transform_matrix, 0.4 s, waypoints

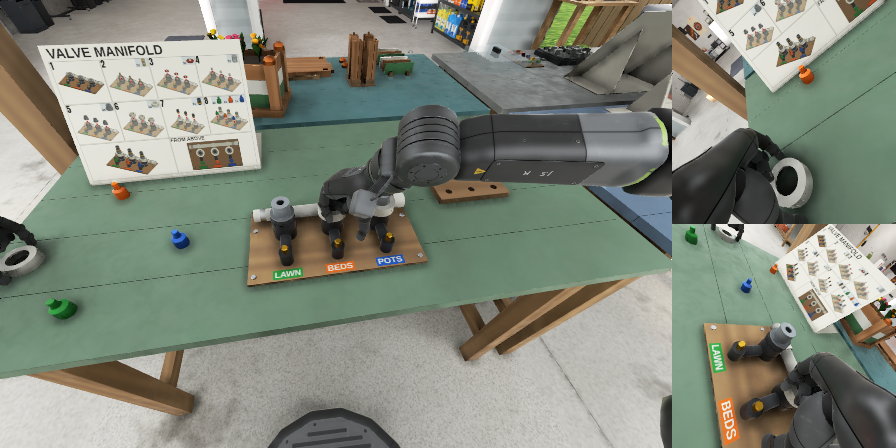R 456 -55 79, 0 -1 -100, 69 72 0, 38, tips 15 7 124, 16 78 126, 6 44 74, -10 40 66, -21 39 59. L 475 560 20, 0 0 -100, -99 -10 0, 49, tips 15 -3 124, 15 -90 125, 7 -43 74, -10 -40 66, -22 -39 60. Base. Head -6 41. Camera 137 -6 442, 66 -8 -75, -10 -100 1
right matrix: -0.723 0.691 0.003 0.456 0.691 0.723 -0.006 -0.055 -0.006 -0.002 -1.000 0.079; gripper: 0.038; thumb: 0.015 0.007 0.124; index: 0.016 0.078 0.126; middle: 0.006 0.044 0.074; ring: -0.010 0.040 0.066; little: -0.021 0.039 0.059
left matrix: 0.105 -0.995 -0.002 0.475 -0.995 -0.105 -0.001 0.560 0.001 0.002 -1.000 0.020; gripper: 0.049; thumb: 0.015 -0.003 0.124; index: 0.015 -0.090 0.125; middle: 0.007 -0.043 0.074; ring: -0.010 -0.040 0.066; little: -0.022 -0.039 0.060
base: 0.000 0.000 0.000
head: -0.100 0.720

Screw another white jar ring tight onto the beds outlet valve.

right matrix: -0.778 0.628 0.002 0.506 0.628 0.778 0.003 -0.035 0.001 0.004 -1.000 0.078; gripper: 0.043; index: 0.015 0.089 0.125; ring: -0.010 0.040 0.065; little: -0.022 0.039 0.059
left matrix: 0.104 -0.995 -0.002 0.476 -0.995 -0.104 -0.001 0.559 0.001 0.002 -1.000 0.020; little: -0.021 -0.039 0.060
